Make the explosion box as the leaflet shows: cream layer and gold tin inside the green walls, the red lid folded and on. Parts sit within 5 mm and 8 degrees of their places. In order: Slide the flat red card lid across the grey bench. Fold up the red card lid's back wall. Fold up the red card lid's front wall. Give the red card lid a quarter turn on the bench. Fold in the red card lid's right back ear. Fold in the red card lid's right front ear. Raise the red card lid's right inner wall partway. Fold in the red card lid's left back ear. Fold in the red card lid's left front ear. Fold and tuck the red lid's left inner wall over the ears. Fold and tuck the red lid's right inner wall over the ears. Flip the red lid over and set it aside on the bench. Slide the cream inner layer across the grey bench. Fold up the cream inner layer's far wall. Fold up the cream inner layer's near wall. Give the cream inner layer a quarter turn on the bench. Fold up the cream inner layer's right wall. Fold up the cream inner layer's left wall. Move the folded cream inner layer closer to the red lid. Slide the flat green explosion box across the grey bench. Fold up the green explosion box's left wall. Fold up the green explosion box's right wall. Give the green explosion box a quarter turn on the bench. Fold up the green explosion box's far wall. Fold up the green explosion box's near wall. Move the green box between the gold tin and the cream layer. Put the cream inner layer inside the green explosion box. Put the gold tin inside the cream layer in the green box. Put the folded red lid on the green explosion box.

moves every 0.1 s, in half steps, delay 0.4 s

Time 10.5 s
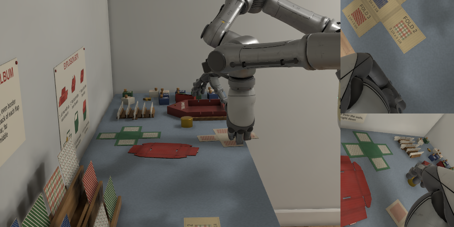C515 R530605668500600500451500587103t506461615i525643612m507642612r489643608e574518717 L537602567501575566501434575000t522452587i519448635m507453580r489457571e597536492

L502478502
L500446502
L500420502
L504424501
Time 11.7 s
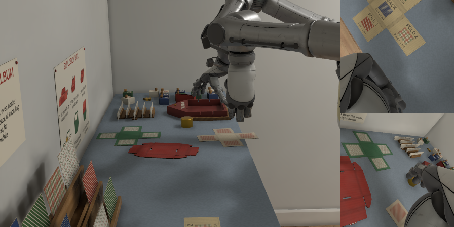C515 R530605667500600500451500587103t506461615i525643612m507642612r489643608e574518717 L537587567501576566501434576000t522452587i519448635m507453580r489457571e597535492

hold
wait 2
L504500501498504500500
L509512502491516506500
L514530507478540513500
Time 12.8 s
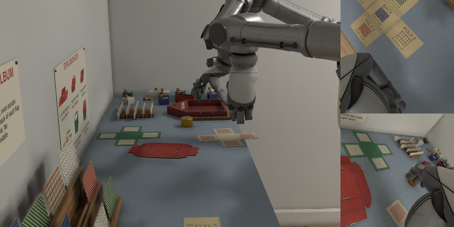C515 R530605667500600500451500587103t506461615i525643612m507642612r489643608e574518717 L539591567508582556519443580000t522452587i519448635m507453580r489457571e593537493

L490506512462554526500
L494500509479530516500
L499498504491512508500
hold
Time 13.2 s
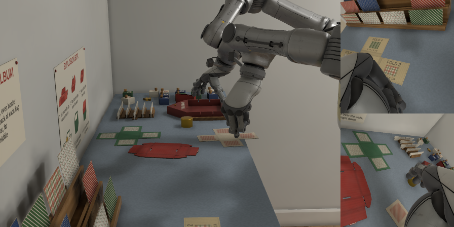C515 R530605668500600500451500587103t506461615i525643612m507642612r489643608e574518717 L539601567507599510579488560000t522452587i519448635m507453580r489457571e584540496

hold
hold
B499500502
B496498513
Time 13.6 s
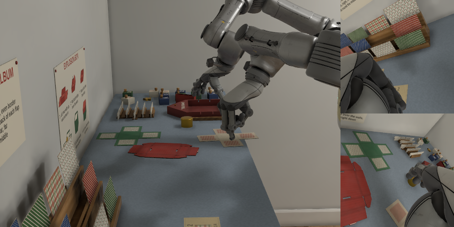C515 R530605667500600500451500587103t506461615i525643612m507642612r489643608e574518717 L537601567500600500587500549000t522452587i519448635m507453580r489457571e581541497

B492496531
B487493548
B483492559
B482491562
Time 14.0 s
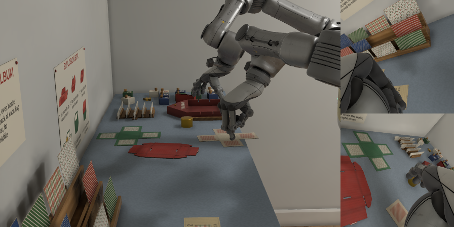C515 R529605665501600500449501586103t506461615i525643612m507642612r489643608e573518716 L539601565500600500586500551000t522452587i519448635m507453580r489457571e583541496

B484492557
B488494545
R497502505500500500500 B493497527
hold
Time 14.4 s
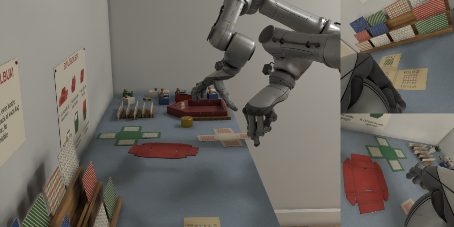C515 R533604646500600500437500577103t506461615i525643612m507642612r489643608e568517703 L557601549500600500578500563000t522452587i519448635m507453580r489457571e612541487

hold
hold
hold
hold
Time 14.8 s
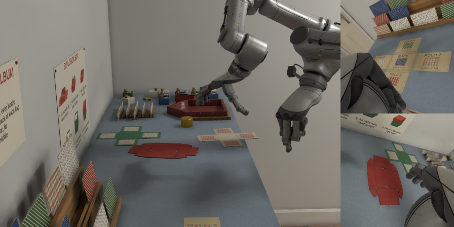C515 R536605636500600500430500572103t506461615i525643612m507642612r489643608e565518694 L568601541500600500572500570000t522452587i519448635m507453580r489457571e628541484

R476510523500518500500t500501500i500498501r500498502 L493504514509490496500
R444524548500536500500t500499500i500497502m500498502 L479514529519478492500
R414538568500552500500t500499500m500498503r500498502 L467524541528468488500
R402542579500562502500t500499499 L465526548532462485500
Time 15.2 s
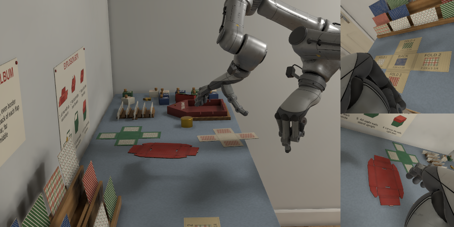C515 R535605636500600500430500572103t506461615i525643612m507642612r489643608e565518695 L568601541500600500572500570000t522452587i519448635m507453580r489457571e628541484

R398542584502566502500m500499501 L467526549536460485500
R399542586502566502500 L467526549536460485500
R398546584502564502500 L467528547536460487500
R402554579501560504500 L467528549536460487500
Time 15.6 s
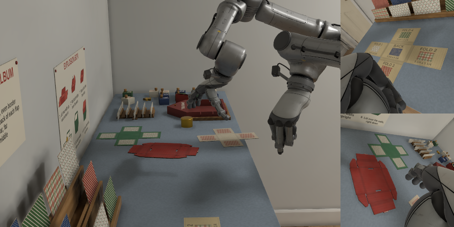C515 R517613650501600500464500593103t506461615i525640614m507640615r489641610e561526697 L561606550507597522552478583000t522452587i519448635m507453580r489457571e616548486

R414574570501548504500 L467530549536460487500
R430590559501534504500 L469528549536462487500
R453590542501518504500 L475524540530468488500
R474576524 L484516530523476491500
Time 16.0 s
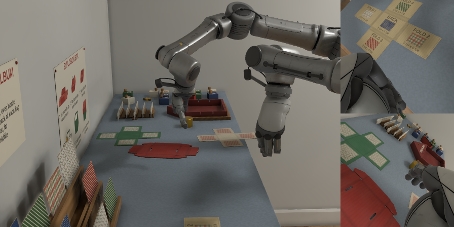C515 R498622665501600501503499600103t506462615i525640614m507640615r489641611e556543695 L555611560507589545527455585000t522452587i519448635m507453580r489457571e607556488

R490542510 L493506518513486495500
R498514502
hold
R504498501
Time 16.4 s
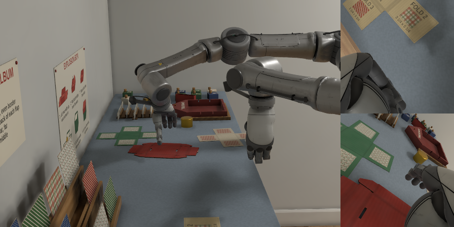C515 R487640674501600501520499598103t506462615i525640614m507640615r489641611e553562688 L549616569502577564503436577000t522452587i519448635m507453580r489457571e602563490

hold
hold
R502512502
R504526501
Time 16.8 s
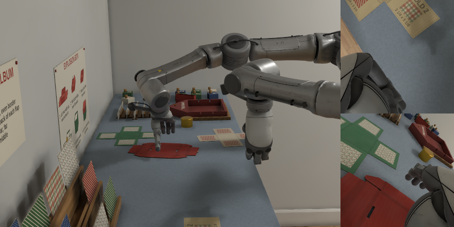C515 R486642674500600501519499598103t506462615i525640614m507640615r489641611e553564688 L549616570501575566500434575000t522452587i519448635m507453580r489457571e602564490

R504532501
R504526501
R504518501500500500500
R502510502
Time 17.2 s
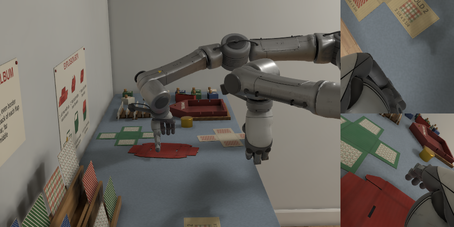C515 R486644674500600501519499598103t506462615i525640614m507640615r489641611e553566687 L548616570501576566500434576000t522452587i519448635m507453580r489457571e602564490

R502504502
hold
Rt500502501i500499501m500499501r500499502
Rt501506504i500495505m500495505r500495505
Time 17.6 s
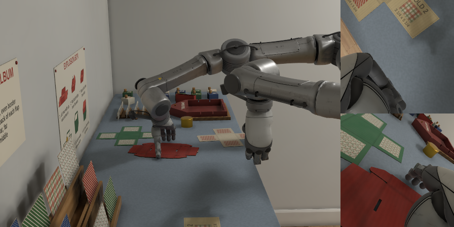C515 R486649674500600501519499598103t506462615i525640614m507640615r489641611e553569686 L548616570501576566500434576000t522452587i519448635m507453580r489457571e602564490

Ri500492508m500492508r500492508
Rt501506504m500495505r500494505
R505502503t500505506i500495505m500493505r500494505
Ri500499501m500493505
Rt500503502i500497501m500496501r500495504
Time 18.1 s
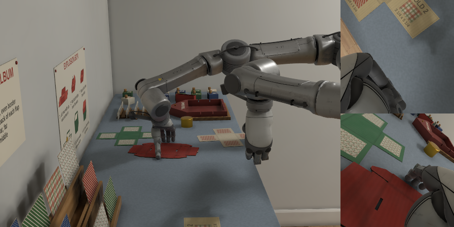C515 R486649674500600501519499598103t506465617i525636618m507638618r489636615e553569686 L548616570501576566501434576000t522452587i519448635m507453580r489457571e602564490

Rt500506502i500496501
Rt500508503i500494503m500494502r500499501
R502510502500500500500t500508505r500498501
R506512499t500507505
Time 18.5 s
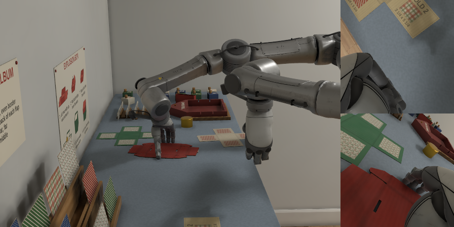C515 R486648674500600501520499598103t506465620i525633622m507636621r489631620e553569686 L549616570501576566501434576000t522452587i519448635m507453580r489457571e602564490

R518514488
R534514475498496500500
R554514456500494500500
R572514441500494500500
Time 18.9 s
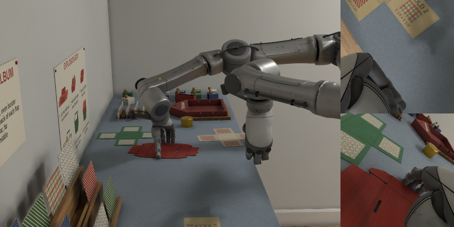C515 R486648674500600502520498598103t506467619i525631622m507635621r489630621e554569685 L549616570501576566501434575000t522452587i519448635m507453580r489457571e602564490

R578514433500494498500
R578514433500492498500
R578514433500492498500
R581514435500492498500
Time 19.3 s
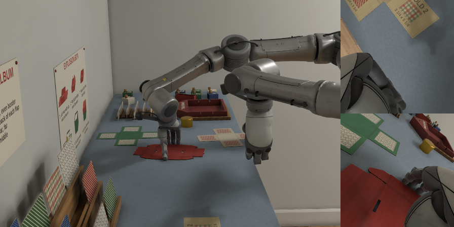C515 R497648665499600502516498599103t506467620i526632622m508635621r489631620e553564688 L549616570501576566501434575000t522452587i519448635m507453580r489457571e602564490

R581514435500492498500
R579514435500492498500e503496463
R578514433500492498500e504498458
R578514433500492500500
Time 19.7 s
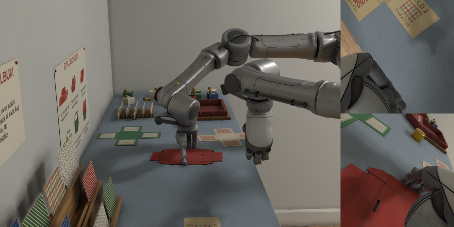C515 R512648652500600502510498599103t506467620i526632622m508635621r489631620e554559687 L549616570501576566501434576000t522452587i519448635m507453580r489457571e602564490

R581514435500494500500
R577514438500494498500
R561514449500494498500
R542514465
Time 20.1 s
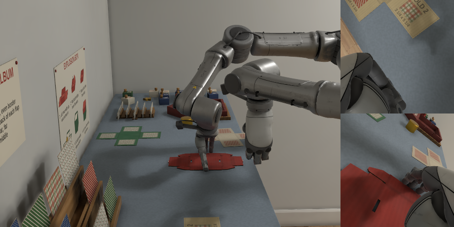C515 R527648639499600502505498600103t506467620i526632622m508635621r489631620e554556680 L549616570501576566501434576000t522452587i519448635m507453580r489457571e602564490

R525514483
hold
hold
hold
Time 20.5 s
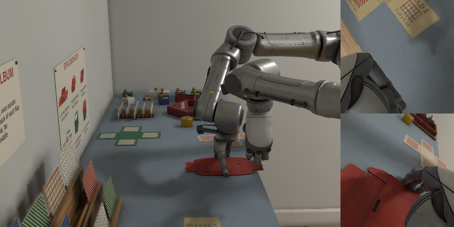C515 R537648630500600502502498600103t506467620i526632622m508635621r489631620e555556674 L549616570501576566501434576000t522452587i519448635m507453580r489457571e602564490

B496500500
B483500500
B468500500
L511494502 B459499500
R516514501498498502500 B461499500
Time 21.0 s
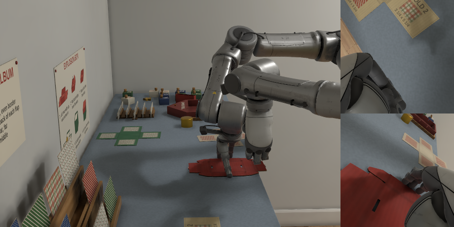C515 R537648630500600502502498600103t506467620i526632622m508635621r489631620e556556673 L549616570501576566501434576000t522452587i519448635m507453580r489457571e602564490

B474500500
hold
Rt500506503
hold
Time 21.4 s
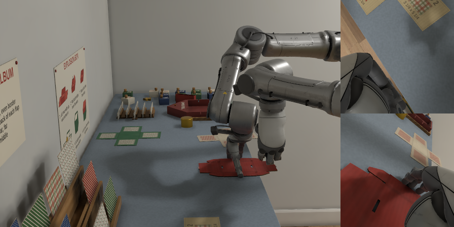C515 R551648629500600502502498600103t506467619i526631622m509634621r489630621e570556673 L562616570500575566501434575000t522452587i519448635m507453580r489457571e617564490

hold
hold
hold
hold
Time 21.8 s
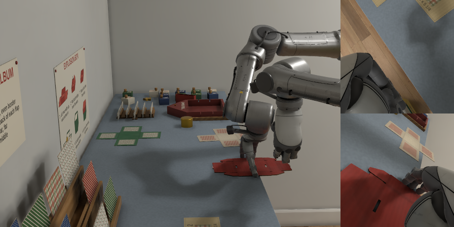C515 R555648629501600502501498600103t506466619i525632622m505634620r488630621e573556673 L565617570501575566500434575000t522452587i519448635m507453580r489457571e619564490

hold
R500484502500500500500t500504503i500498502m500498502r500499500
R500472502t500501500i500499500m500499500r500499500
R500468502t500498498i500502499m499503498r500502499
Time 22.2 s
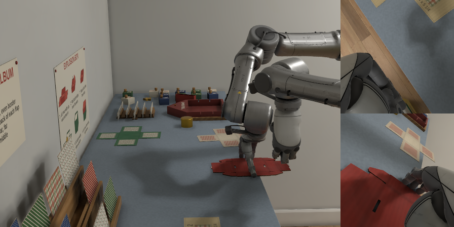C515 R555648629500600502501498600103t506466619i525631622m506634621r489630621e573557672 L566616570500576566501434576000t522452587i519448635m507453580r489457571e619564490

R504468501t499492495i500508493m500506495r500508494
R504456501i500508493m501506495r500508493
R502448502498496502500t500502503i500497502m501497502r500496502 L503500504
R496460503497480505500t501509508i500490508m501491507r500489508 L502506512
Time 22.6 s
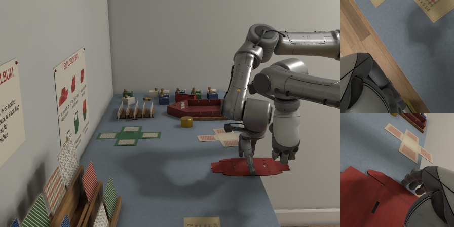C515 R555644629500600502501498600103t507469620i525630623m506633621r489630621e573554673 L566617570501576566500434576000t522452587i519448635m507453580r489457571e619564490

R493480504494462509500t501513509i500488510m500488510r500488510 L503512524
R485490505491444516500t501513507i500489508m500488509r500490507 L503520534
R483490506489432518500t501510504i500490507m500489508r500490506 L504524540
R483486506490428520500i500489507m500489507r500489506 L504526542
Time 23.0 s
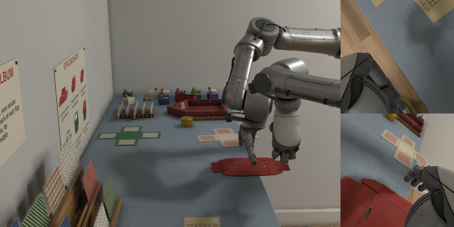C515 R555636629499600501499499600103t506465619i525634620m507636619r489633618e573547675 L566617570501576566500434576000t522452587i519448635m507453580r489457571e619564490

R483486506488428521500t501504501m500489506r500496503 L504524542
R481488506488428521500t501504502i500494503m500494503r500496502 L502524542
R479490508488428521500t501507504i500495502m500496502r500497501 L503526544
R479490508488428521500t501505503i500497501r500497501 L503526544
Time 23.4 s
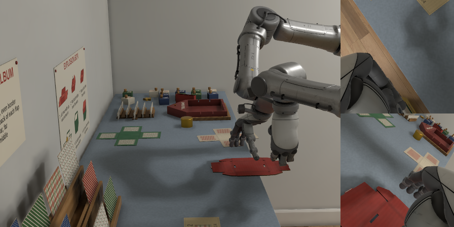C515 R551634629489599493458502591103t508480629i525620631m507621631r489619628e575538682 L566621577501575566500434575000t522452587i519448635m507453580r489457571e613568494

R479492508488426521500t501505502m500499500 L504526542500498500500
R479494506488426521500i500498500m500498500e513494583 L504524542
R479500506487430519500t500505501i500498501m500498500 L504524542
R485514507491448514500t500501501i500502500m499500500 L504524542
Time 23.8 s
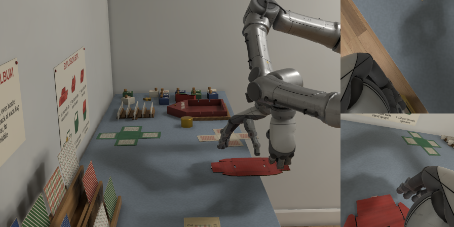C515 R546631629483595475414498552103t508487632i525612635m507612636r489613631e577531696 L566627586501575566500434575000t522452587i519448635m507453580r489457571e606574499

R489532508494468509500m500501500 L504526540
R495538503495484505500 L503522534
R498538502 L503520526
R500532502 L504534518
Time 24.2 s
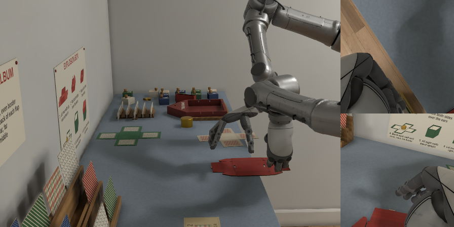C515 R542631629486591461401489510101t509491633i525608636m507611636r489612631e579531712 L567632594500575566500434575000t522452587i519448635m507453580r489457571e600579504

R502528502 L507554513
R502524500 L506560509
R502518500e494514489 L504552507
R502518502e494514491 L502532510
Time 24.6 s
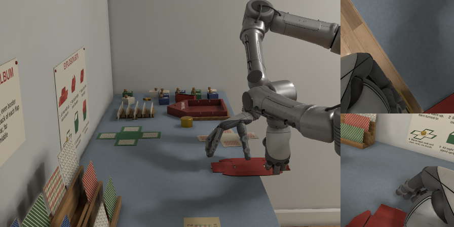C515 R541639630488590458401487499103t509491633i525610636m507612635r489612631e577539715 L567639601500575566500434575000t522452587i519448635m507453580r489457571e597583509

L501514514
L500502522
L502498528
L500496533
